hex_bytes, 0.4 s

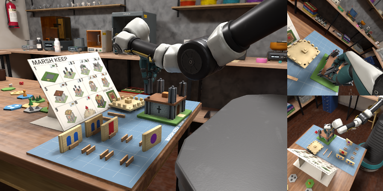R 21 184 884, 1 100 0, 53 -1 85, 18, tips 15 29 124, 23 63 125, 6 63 125, -10 42 56, -22 42 51. Base. Camera 357, 0 27 96, 100 0 0

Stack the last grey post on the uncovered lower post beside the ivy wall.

8228658798017FE7CBF76800800800800800800800800800800800800800800800800800800
